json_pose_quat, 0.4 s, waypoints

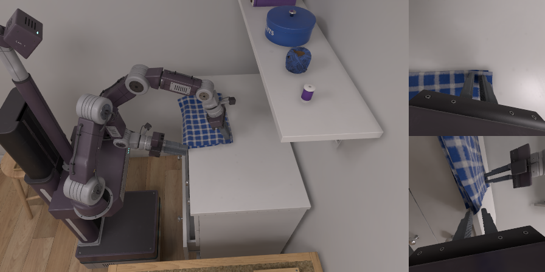R 413 22 863, 96 -10 -26, 26 0 97, 24. L 604 83 880, 37 -8 -93, -20 -98 0, 15. Camera 454 -729 1842, 4 64 -76, 100 -6 0
{"right": {"position": [0.413, 0.022, 0.863], "rotation": [0.458, 0.581, 0.540, 0.401], "gripper": 0.024}, "left": {"position": [0.604, 0.083, 0.880], "rotation": [0.020, 0.976, -0.100, 0.190], "gripper": 0.015}}

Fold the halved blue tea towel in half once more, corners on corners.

{"right": {"position": [0.413, 0.021, 0.863], "gripper": 0.016}, "left": {"position": [0.604, 0.083, 0.878], "rotation": [0.020, 0.976, -0.101, 0.190], "gripper": 0.016}}
